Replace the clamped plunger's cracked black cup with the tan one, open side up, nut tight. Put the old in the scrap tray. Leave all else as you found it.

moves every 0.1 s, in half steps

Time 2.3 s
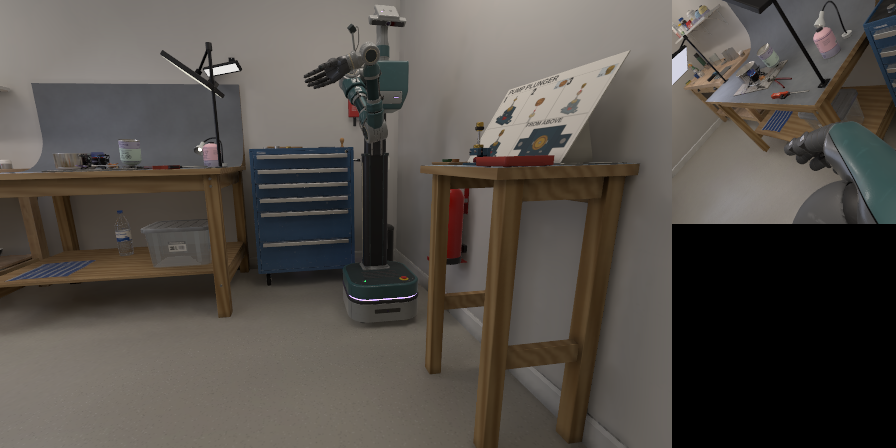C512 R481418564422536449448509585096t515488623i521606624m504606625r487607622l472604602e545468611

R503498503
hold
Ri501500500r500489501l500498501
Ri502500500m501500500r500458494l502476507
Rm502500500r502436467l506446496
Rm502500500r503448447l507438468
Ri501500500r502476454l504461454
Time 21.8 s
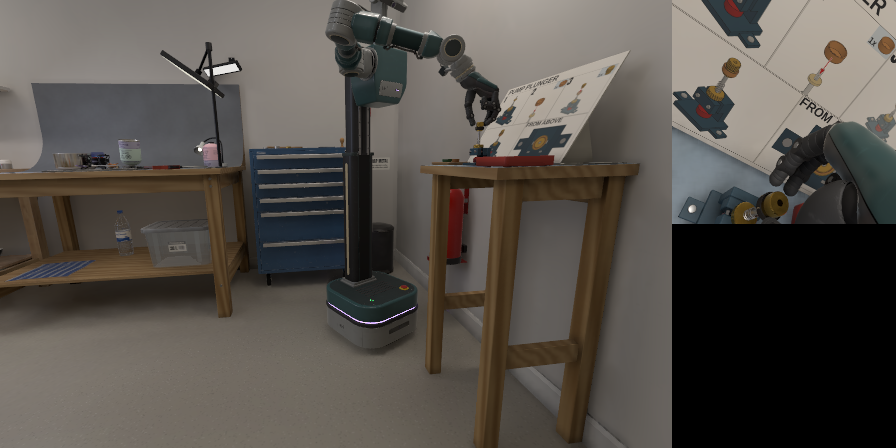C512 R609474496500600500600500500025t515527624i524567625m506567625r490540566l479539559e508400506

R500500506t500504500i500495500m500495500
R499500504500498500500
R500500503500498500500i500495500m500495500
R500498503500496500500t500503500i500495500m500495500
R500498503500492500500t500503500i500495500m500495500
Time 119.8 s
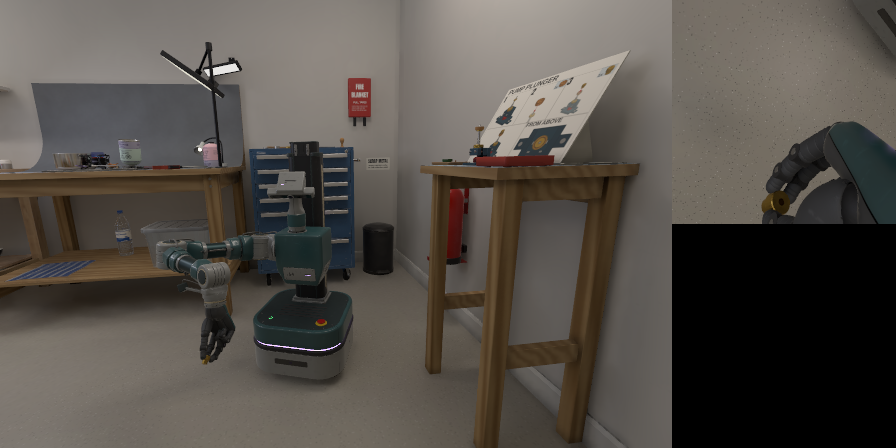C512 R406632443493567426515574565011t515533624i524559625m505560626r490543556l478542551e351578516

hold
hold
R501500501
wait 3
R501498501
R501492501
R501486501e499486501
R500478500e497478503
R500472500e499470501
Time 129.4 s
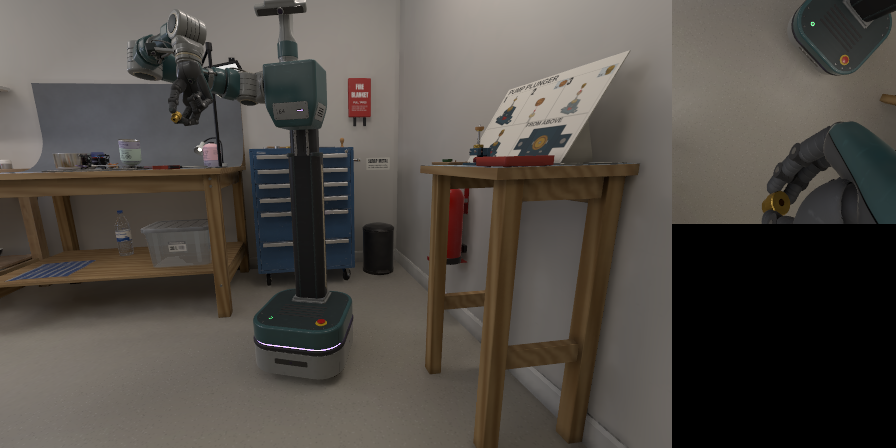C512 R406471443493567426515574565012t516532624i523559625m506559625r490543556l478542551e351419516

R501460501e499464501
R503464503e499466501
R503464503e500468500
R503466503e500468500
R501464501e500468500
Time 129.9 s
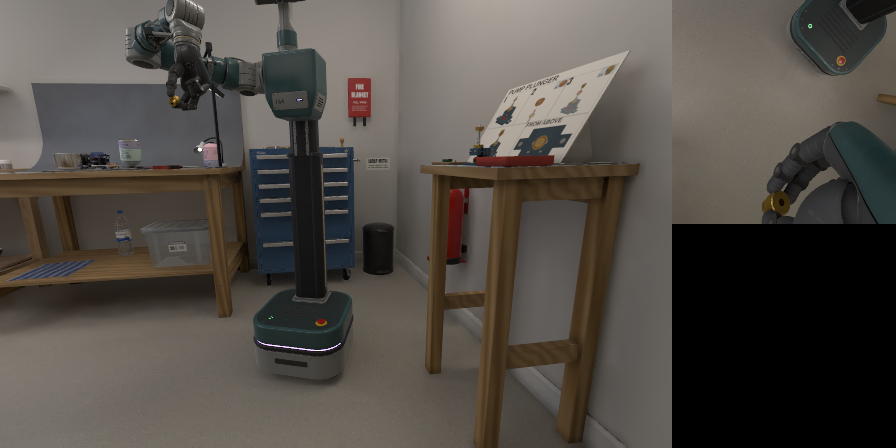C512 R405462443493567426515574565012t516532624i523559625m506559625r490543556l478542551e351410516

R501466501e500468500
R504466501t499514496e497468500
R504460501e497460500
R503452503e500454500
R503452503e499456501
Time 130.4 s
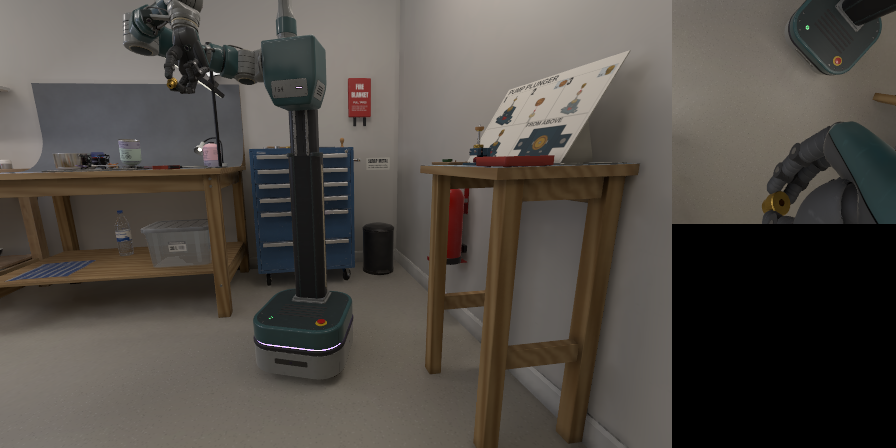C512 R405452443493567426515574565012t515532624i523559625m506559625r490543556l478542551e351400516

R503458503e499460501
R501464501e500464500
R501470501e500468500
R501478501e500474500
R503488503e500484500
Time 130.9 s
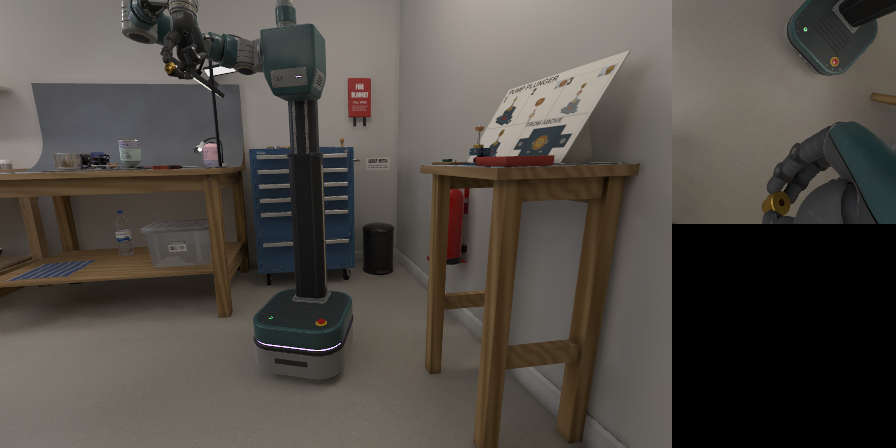C512 R405445443493567426515574566012t515532624i523559625m506559625r490543556l478542551e351391516

Re501494499
hold
hold
hold
B498503504
B496510513
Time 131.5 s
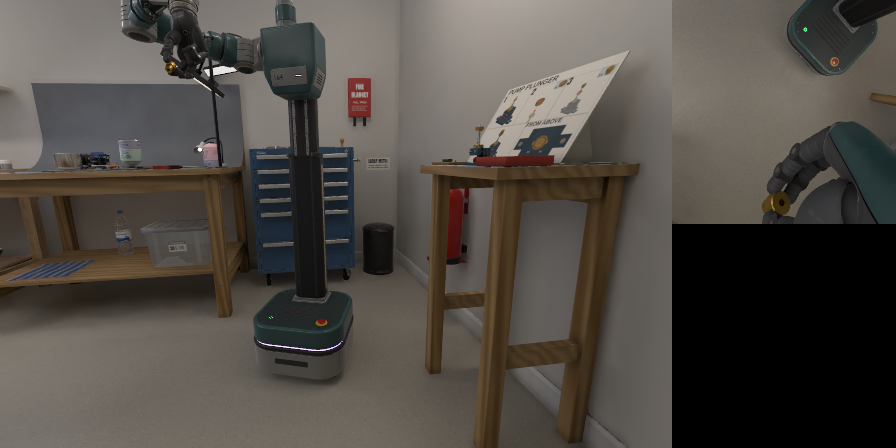C512 R406445443493567426514574566012t515532624i523559625m506559625r490543556l478542551e351390516

R504496501 B491519525
R510496501500500500500 B487527536
B483535547
B480542557
B476548565
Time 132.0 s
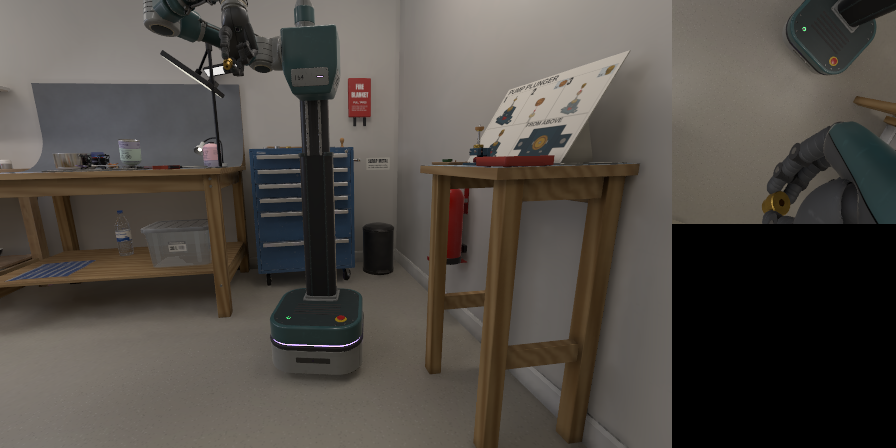C512 R445445440505567426505574567012t515532624i523559625m506559625r490543556l478542551e375390505

B473553572
B470557578
B468560582
B467561585
B467562586
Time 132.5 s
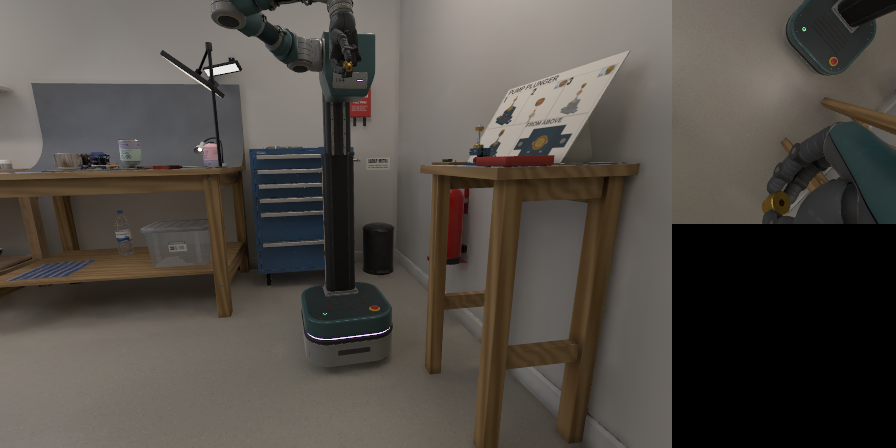C512 R514445451525567430486574566012t515532624i523559625m506559625r490543556l478542551e427390495

B467561585
B468560583
B470557579
B472553574
B475549567
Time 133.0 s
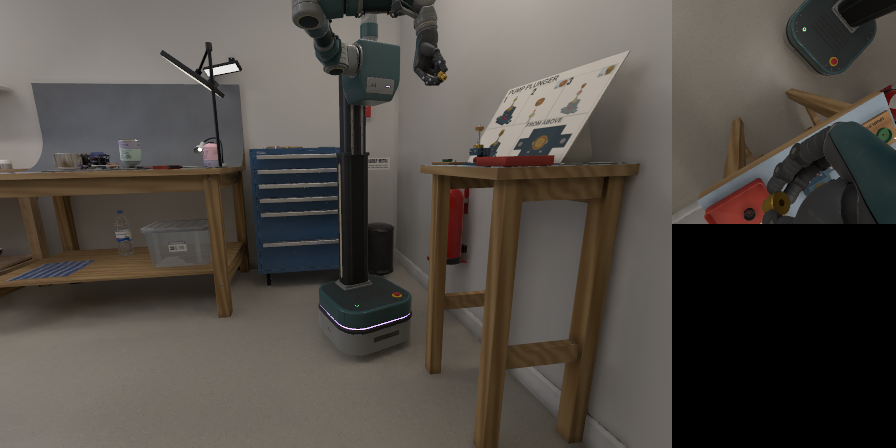C512 R576445480543567440468574559012t515532624i523559625m506559625r490543556l478542551e482390499

B478543559
B482536549
B486528539
B491521528
B495512516
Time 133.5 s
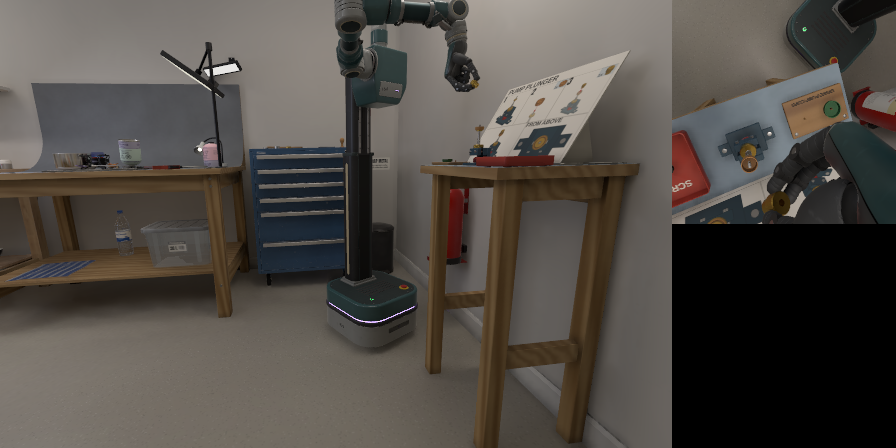C512 R605445503551567446460574554012t515532624i523559625m506559625r490543556l478542551e512390508

hold
hold
hold
hold
hold
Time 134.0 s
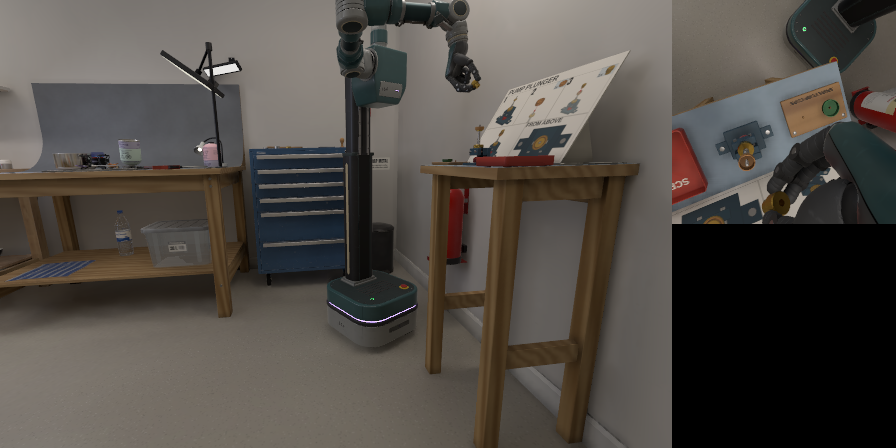C512 R605445503552567447460574554012t515532624i523559625m506559625r490543556l478542551e514390509

R506506500506494511500
R508516491514486523500
R509524487519482530500
R511524488519484530500
R509522490520484529500
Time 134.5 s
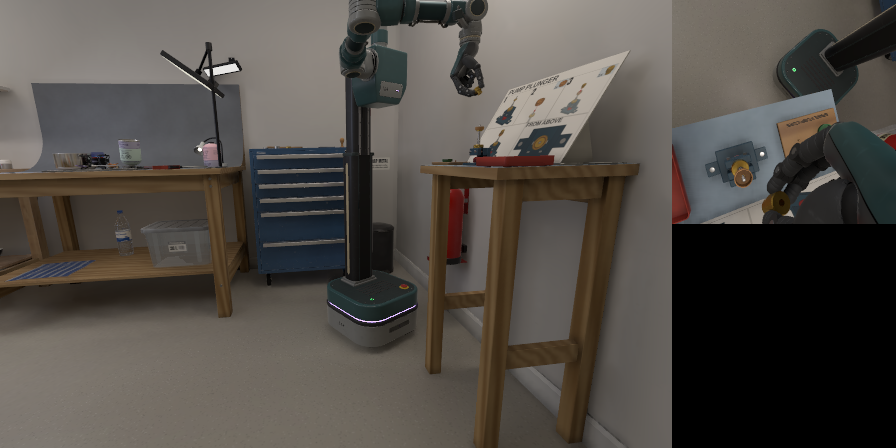C512 R607450500542583462440556557012t515532624i523559625m506559625r490543556l478542551e523391509

R509520490520484529500
R509520490519484530500
R509522490519484530500
R511522491519482530500
R509522490517482529500
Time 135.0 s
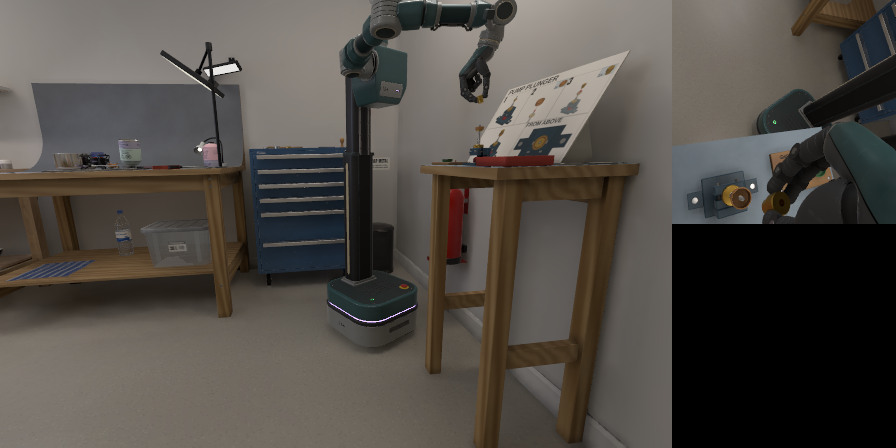C512 R609456498523596483420528553012t515532624i523559625m506559625r490543556l478542551e540394511

R509524492517482529500e581508526
R508528494517484529500e587510532
R509536492519484527500t499514495m500493497e592526539
R507546495516480525500
R503534500507448517500
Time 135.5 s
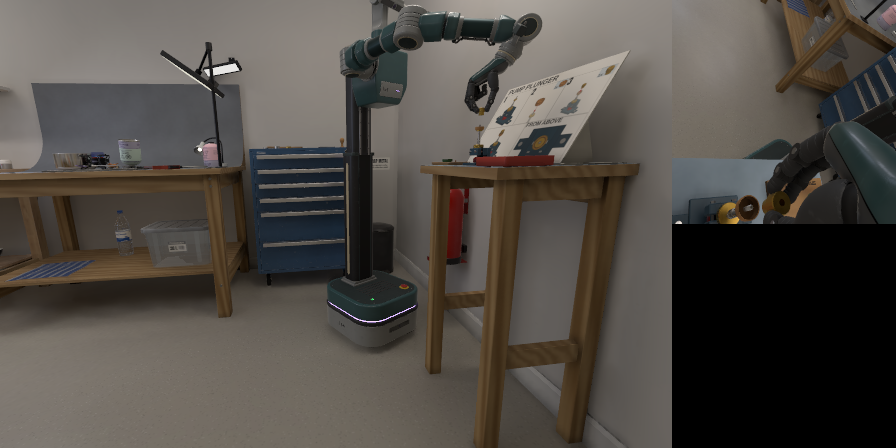C512 R610466496501600500409501541012t514533624i523559625m506560625r490543556l478542551e560399519

R500512503499412507500
R499498504497390500500
R497496503499386499500
R500498503499386499500
R500498503497386500500
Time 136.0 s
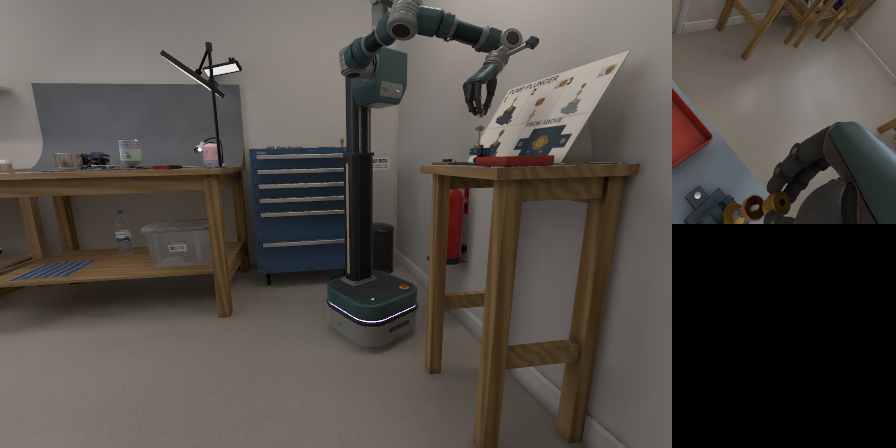C512 R610466496501600500414501450012t514533624i523559625m506560625r490543556l478542551e555392517

R502498504499386501500
R500498503499386501500
R500498503500386500500
R499498504499386499500
R500498503499386499500
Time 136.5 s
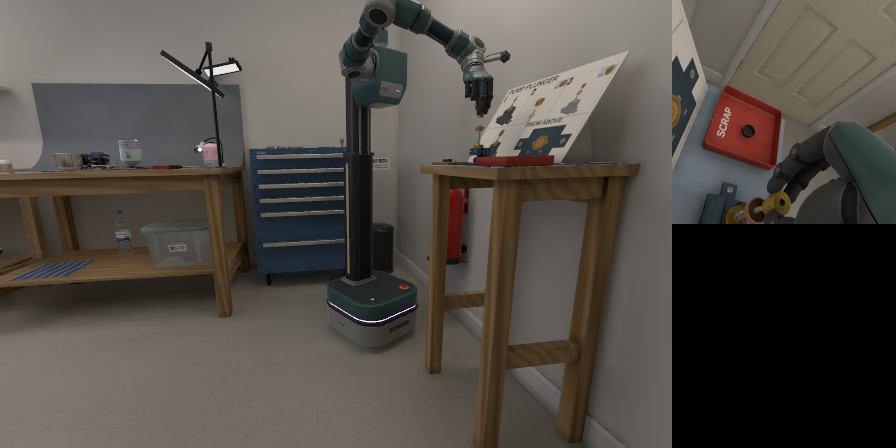C512 R610466496500600500495500400012t514533624i523559625m506560625r490543556l478542551e537384512

R500498503499386499500
R501498501500386500500
R500498503500390500500
R501498501499402499500t501514496
R501498501500416497500e455494503
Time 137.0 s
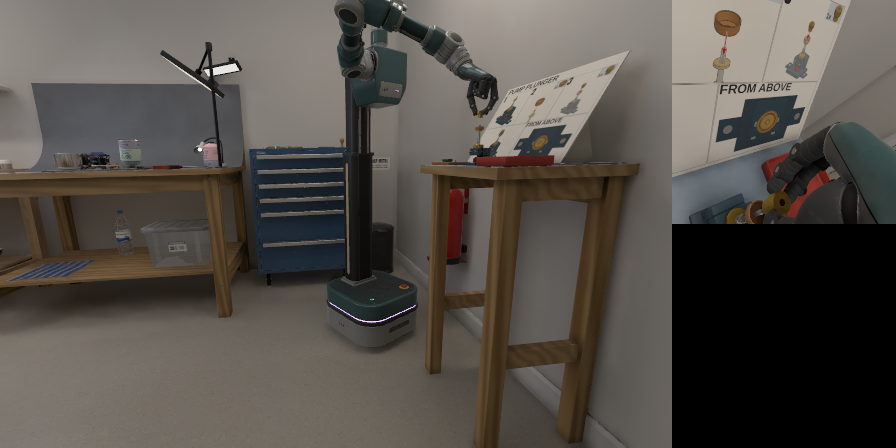C512 R609466497499600500577500437012t514533624i523559625m506560625r490543556l478542551e515384510

R500498500501428499500
R501502499501454499500
R501510499
R500516500
R499516501e496520496
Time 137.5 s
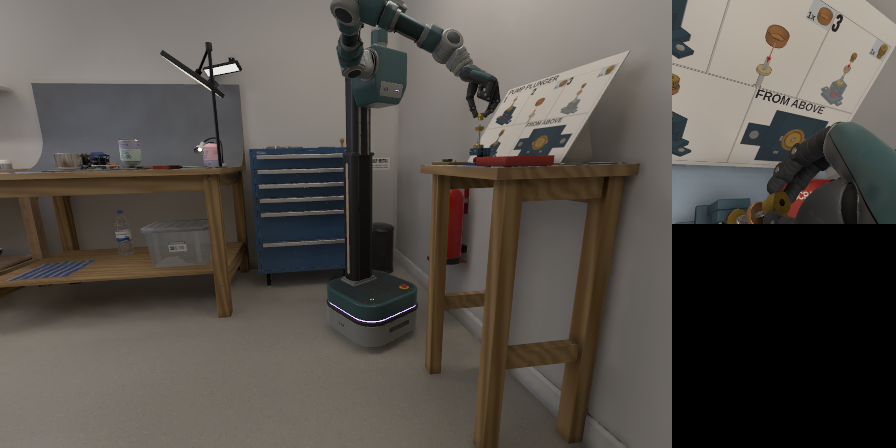C512 R609469496500600500592500460012t514533624i523559625m506560625r490543556l478542551e512383510

R499510501499500499500
hold
hold
hold
R500498503
R496500502
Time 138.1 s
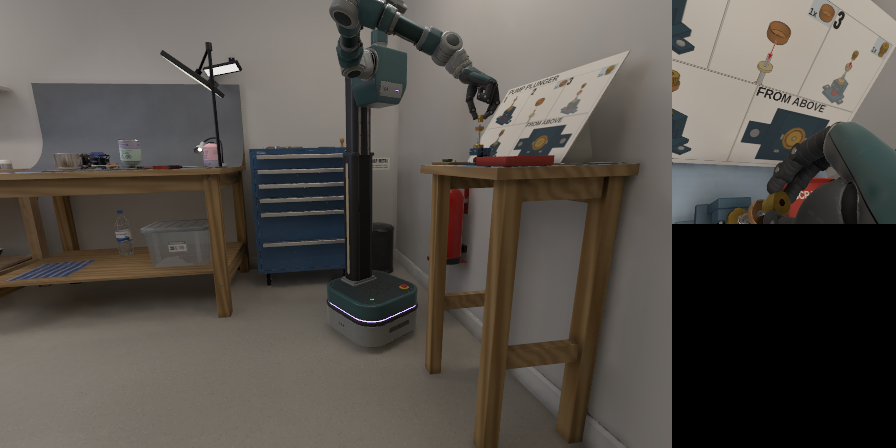C512 R609470496500600500592500460012t514533624i523559625m506560625r490543556l478542551e512386510

hold
hold
R502498504
hold
hold
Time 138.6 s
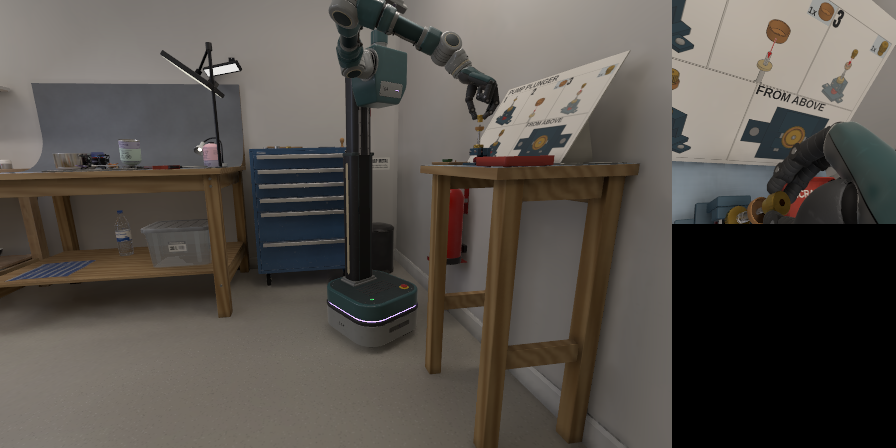C512 R609470496500600500592500460012t514533624i523559625m506560625r490543556l478542551e511386510

R500500503
R501502501
R501506501
R500510503
R500510503
R500508503t502514496
